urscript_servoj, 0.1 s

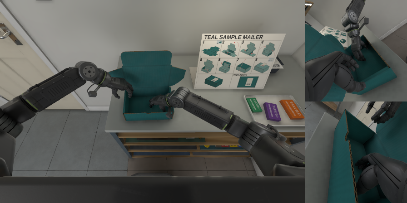R joints 36 29 -63 93 47 -49 -5, 476 -27 14, 0 0 -100, 54 84 0, 67, tips 13 -1 105, 17 80 106, 4 78 105, -10 81 102, -23 81 89. L joints 49 48 -62 97 91 -58 -45, 487 137 124, 0 -5 -100, -18 98 -5, 39, tips 12 -14 104, 18 -65 105, 3 -65 106, -10 -66 102, -23 -67 92. Torso joints 850. Base. Head 0 57. Camera 121 1 646, 54 0 -84, 0 -100 0
servoj([0.6218, 0.5097, -1.1068, 1.6156, 0.8251, -0.8589, -0.0840]) # right
rq_move(43) # right
set_thumb([0.013, -0.001, 0.105]) # right
set_index([0.017, 0.080, 0.106]) # right
set_middle([0.004, 0.078, 0.105]) # right
set_ring([-0.010, 0.081, 0.102]) # right
set_little([-0.023, 0.081, 0.089]) # right
servoj([0.8606, 0.8378, -1.0841, 1.6970, 1.5852, -1.0156, -0.7791]) # left
rq_move(132) # left
set_thumb([0.012, -0.014, 0.104]) # left
set_index([0.018, -0.065, 0.105]) # left
set_middle([0.003, -0.065, 0.106]) # left
set_ring([-0.010, -0.066, 0.102]) # left
set_little([-0.023, -0.067, 0.092]) # left
set_torso([0.850])
set_base([0.000, 0.000, 0.0000])
set_head([-0.0014, 1.0002])

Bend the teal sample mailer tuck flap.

servoj([0.6155, 0.5081, -1.1114, 1.5963, 0.8304, -0.8441, -0.0982]) # right
rq_move(36) # right
set_thumb([0.013, -0.002, 0.105]) # right
set_middle([0.003, 0.079, 0.105]) # right
set_little([-0.023, 0.082, 0.089]) # right
servoj([0.8488, 0.8930, -1.0451, 1.7765, 1.5668, -0.9489, -0.5433]) # left
rq_move(133) # left
set_ring([-0.011, -0.065, 0.103]) # left
set_little([-0.023, -0.066, 0.092]) # left
